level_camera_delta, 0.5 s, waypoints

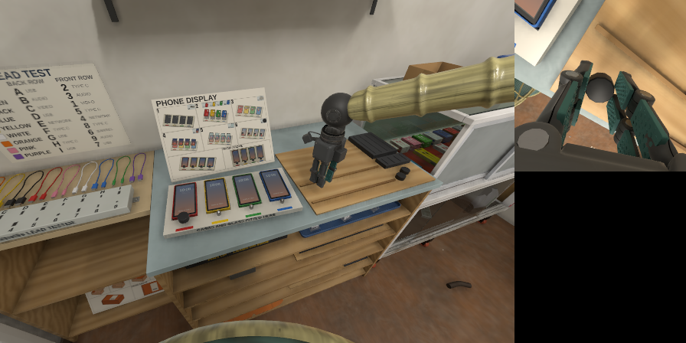R 212 455 509, 1 100 0, 79 -1 62, 30. Base. Camera 1391, 0 65 76, 100 0 0

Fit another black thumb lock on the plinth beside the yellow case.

R303501439500481501496 B500500500
